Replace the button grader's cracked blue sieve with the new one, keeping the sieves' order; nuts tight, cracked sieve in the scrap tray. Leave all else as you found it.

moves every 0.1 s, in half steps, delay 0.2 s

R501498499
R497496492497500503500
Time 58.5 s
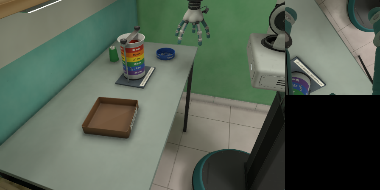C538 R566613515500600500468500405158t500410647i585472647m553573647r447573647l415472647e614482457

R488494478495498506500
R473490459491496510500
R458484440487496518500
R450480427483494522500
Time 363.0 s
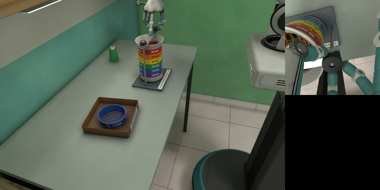C538 R516601525500600500597500524038t500473646i602467638m515522646r485522646l398467638e590497468

R503498500500396500500i504499497m501501500l496499497
R503498500500394500500
R503498500500394500500
R503498500500396500500
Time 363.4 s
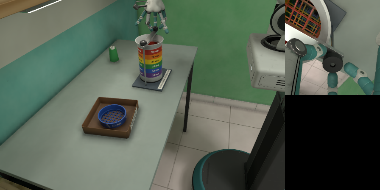C538 R516601525500600501559499581041t500471646i607465635m516523646r483523646l393465635e590497468

R503498500499396499500i504499496l496499496
R503498500499394499500
R501500499500394500500
R501500499500396500500i504498496l496498496
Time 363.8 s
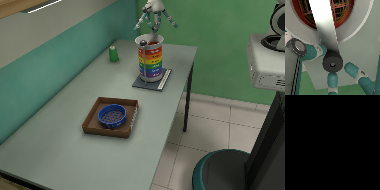C538 R517601525500600500483500599042t500471646i609465633m517524646r483524646l391465633e590497468

R503498500500396500500
R503498500500396500500
R503498500500396500500
R501498499500394500500
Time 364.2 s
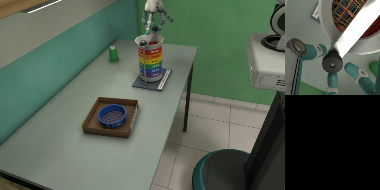C538 R516601525500600500413500549042t500471646i611464631m517524646r483524646l389464631e590497468

R503498500500394500500
R503498500500396500500
R503498500500396500500
R501498499500394500500
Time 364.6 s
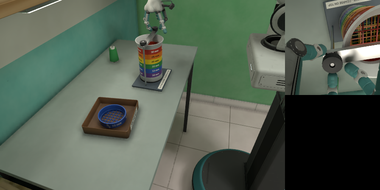C538 R516601525500600500402500481042t500471646i612463630m517524646r483524646l388463630e590497468

R501498499500394500500
R503498500500396500500
R503498500500396500500
R503498500500396500500
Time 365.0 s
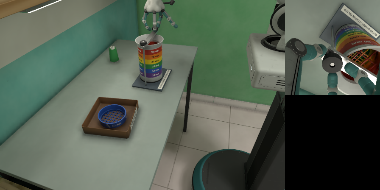C538 R516601525500600500453500412042t500471646i612463630m517524646r483524646l388463630e590497468

R503498500500394500500
R503498500501394501500
R503498500501398501500
R501498499500432500500
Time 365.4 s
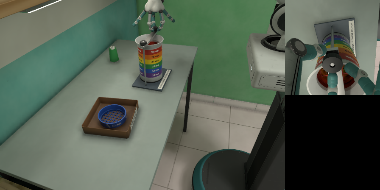C538 R516601525500600500521500402042t500471646i612463630m517524646r483524646l388463630e590497468

R501498499500472500500
hold
hold
R504498498500502500500i501500499l499500499
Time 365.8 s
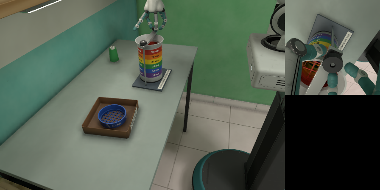C538 R516601525500600500566500425042t500471646i612463630m517524646r483524646l388463630e590497468

Rt500504500m498497500r502497500
R503498500500502500500m496494500r502496500
R503498500500504500500t500504500m495492500r502496500
R503498500500506500500t500504500m498496500r503496500
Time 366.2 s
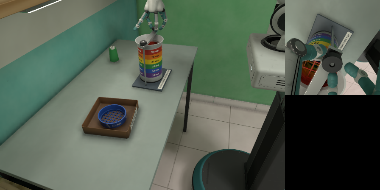C538 R517601525500600500566500425039t500473646i611464631m516523646r484522646l389464631e590497468

R503498500500514500500t500504500m498497500r503496500
R503498500500550500500t500504500r503496500
R503498500500586500500t500503499i501500499m498497499r501498499l499500499
R503498500500602500500t500505497i498500501m496495497r503497497l502501501
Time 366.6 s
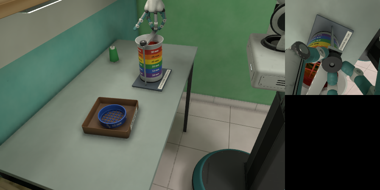C538 R517601525500600500557500418028t500478647i611464631m513517647r487518647l389464631e590497468

R503498500500604500500t500508495i495502504m494493496r504494496l505502504
R503498500500606500500t500509495i494502505m494492495r505493496l506502505
R503498500501606501500i496501503l504501503
R503496500501606501500i498501502r505494496l502500502
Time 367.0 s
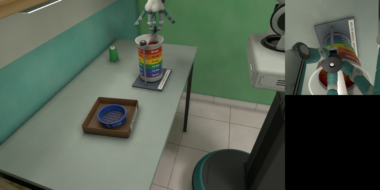C538 R517601525501600500485500401026t500479646i604466637m512516646r487517646l396466637e590497468

R503496500500606500500l501500501
R503498500500606500500m494493496
R503496500500604500500
R503496500500604500500i499500500l501500501
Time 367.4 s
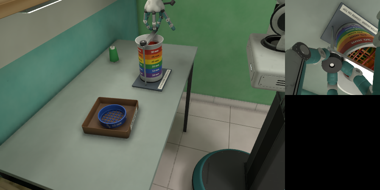C538 R516601525500600500425500434026t500479645i600468640m512516646r487517646l399467640e590497468

R504498501500606500500
R504496501501606501500i498500501
R504496501501606501500i495501503
R503498500500606500500
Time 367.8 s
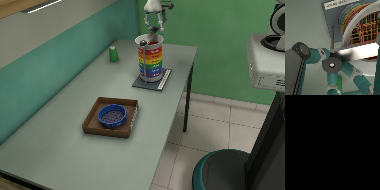C538 R516601525500600500400500508026t500479645i599468640m512516646r488517646l401467640e590497468

R503498500499604501500
R506496500500604500500
R506496500500606500500t500507496i498501501m493493495
R504498498500606500500
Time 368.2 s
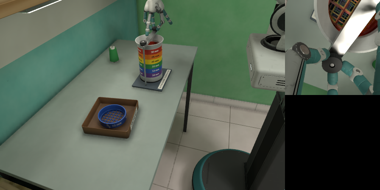C538 R516601525500600500444500583026t500479645i595469643m513516646r488517646l401467640e590497468

R504498498500606500500
R504496498500606500500i498501501r503494497
R504496498500604500500
R504498498500604500500
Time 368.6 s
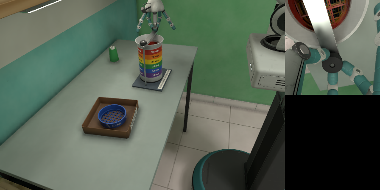C538 R516601525500600500510500599026t500479645i593470644m513516646r488517645l401467640e590497468

R504496498500606500500
R504496498500606500500
R504498498500606500500
R503496497501606501500
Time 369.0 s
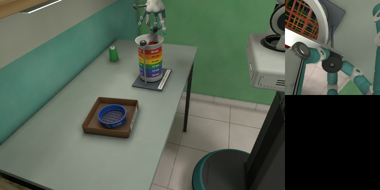C538 R516601525500600500584500554026t500479645i592470644m513516646r488517645l401467640e590497468

R503496497501604501500
R503496497500604500500
R501496499500578500500
R501496499500536500500
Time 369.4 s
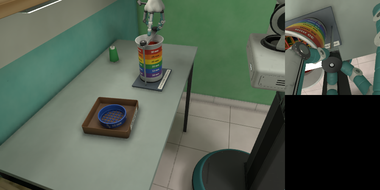C538 R517601525500600500598500478025t500478645i592470644m512516646r487517645l401467640e590497468

hold
hold
R501496499500498500500t500506498i499500500m495495497r503497498
R501496499500496500500t500502499m499499499r501499499
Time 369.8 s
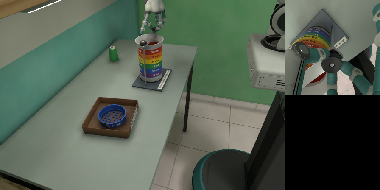C538 R517601525500600500589500453025t500479645i592470644m512516646r487517645l401467640e590497468

R501496499500492500500t500499500i501500500m500501500r500501500
R501498499500482500500i501500500
R501498499500448500500t500499500m500500499r500501500
R501498499500414500500t500499500m501500500r499501500
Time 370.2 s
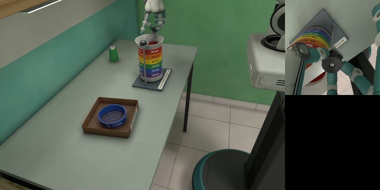C538 R517601525500600500590500456028t500478646i591470644m513517646r486517646l401467640e590497468

R503498500500398500500t500496500m503502500r498503500
R503498500500394500500m503503500r497504500
R503498500499394501500m503502499r498503500
R503498500500396500500i505498497m502503500l497499498
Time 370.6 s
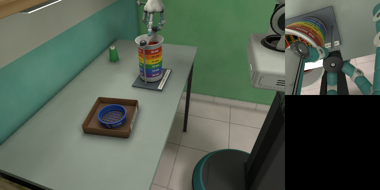C538 R516601525500600500599500511032t500476646i592470644m514519646r485519646l401467640e590497468

R503498500500396500500t500499500i511496493r500501500l493498495
R503498500500394500500t500498501i512496492r500501501
R503498500500394500500i512496492r500502501l495499496
R503498500500396500500i511497491l496499496
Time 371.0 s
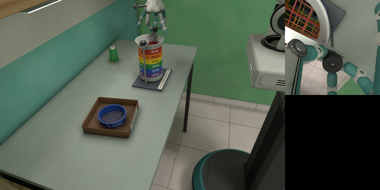C538 R516601525500600500554500584039t500473646i599468640m516522646r484522646l397466637e590497468

R503500500500396500500i508497493l496499497
R503500500500396500500i505498495r499500500l495498496
R501498499500396500500
R501498499500394500500l496499496
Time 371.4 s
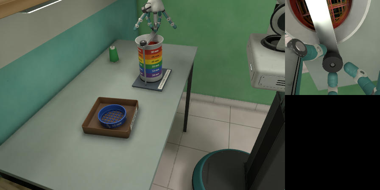C538 R516601525500600500487500599041t500471647i610464632m517523646r484523647l395466636e590497468

R503498500500394500500i501500499l496499496
R503498500500396500500
R503498500501396499500
R503498500501394499500
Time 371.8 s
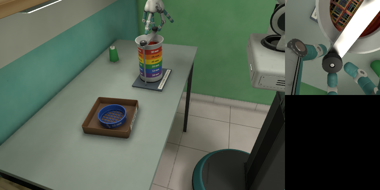C538 R516601525500600500420500560041t500471647i612463629m517523646r483523647l390464631e590497468

R501498499500394500500
R503498500500396500500
R503498500500396500500
R503498500500396500500
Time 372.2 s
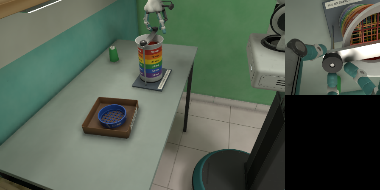C538 R516601525500600500401500485041t500471647i613463629m517523646r483523647l388464629e590497468

R503498500500394500500
R503498500500394500500
R501498499500396500500
R501498499500396500500
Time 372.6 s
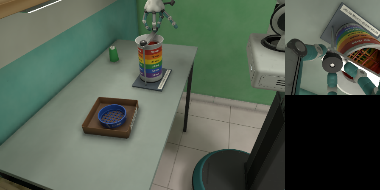C538 R516601525500600500441500419041t500471647i613463629m517523646r483523647l387464629e590497468

R503498500500396500500
R503498500500394500500
R503498500500394500500
R501498499500424500500
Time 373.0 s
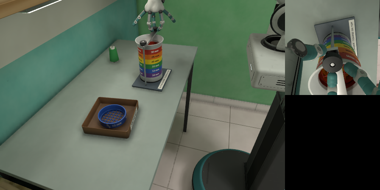C538 R516601525500600500516500401041t500471647i613463629m517523646r483523647l387464629e590497468

R504498498501466501500
hold
R503498500
Rt500501500r501500500
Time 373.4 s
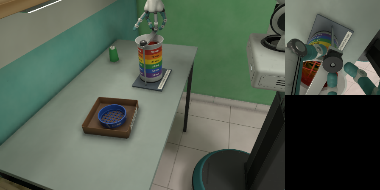C538 R517601525500600500566500425041t500471647i613463629m517523646r483523647l387464629e591497467

Rt500504500m498498501r503497500
Rt500505500m498497501r503496500
R503498500500502500500t500505500m497496500r503495500
Rt500505500m497495500r503495500
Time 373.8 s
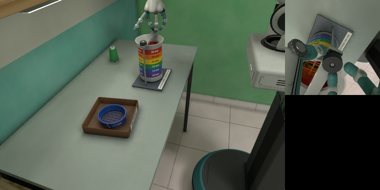C538 R516601525500600500566500425038t500474647i613463629m516522647r484522647l387464629e590497468

R503498500500504500500t500502499m499498499r501499499
R501498499500508500500t500505498i499500502m497496498r503497498l502500502
R501498499500534500500t500508495i496501503m496494496r505494496l505502505
R503498500500574500500t500510495i494502505m495493496r505492496l506502505
